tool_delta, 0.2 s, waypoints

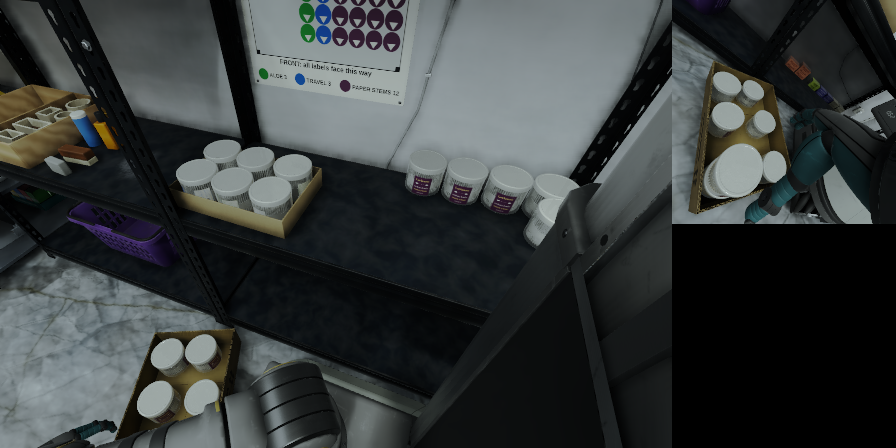R -515 770 115, 0 100 0, 65 0 76, 81, tips 12 -24 96, 18 103 96, 4 103 97. Base. Head -69 45. Camera 1057, 0 71 71, 100 0 0

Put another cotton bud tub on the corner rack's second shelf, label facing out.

R500500530t500500500i500500500m500500501 E500500
